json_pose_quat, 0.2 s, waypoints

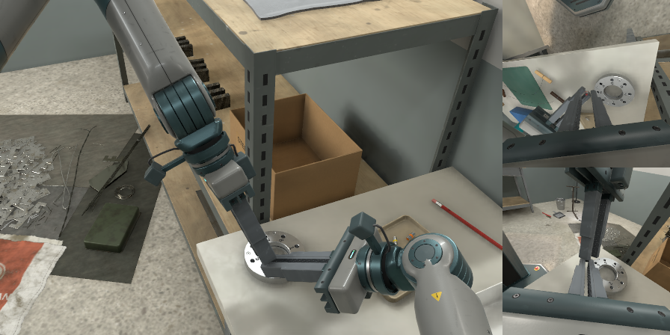R 500 178 919, -53 68 -50, 79 62 0, 7. L 491 196 941, 30 -40 -87, 7 92 -40, 22. Camera 280 -255 1518, 30 71 -63, 92 -39 0
{"right": {"position": [0.500, 0.178, 0.919], "rotation": [0.448, -0.380, -0.779, -0.219], "gripper": 0.007}, "left": {"position": [0.491, 0.196, 0.941], "rotation": [0.158, 0.002, 0.966, -0.205], "gripper": 0.022}}

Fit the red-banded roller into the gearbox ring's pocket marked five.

{"right": {"rotation": [0.449, -0.380, -0.779, -0.218], "gripper": 0.000}, "left": {"position": [0.490, 0.198, 0.941], "rotation": [0.158, 0.002, 0.966, -0.204]}}
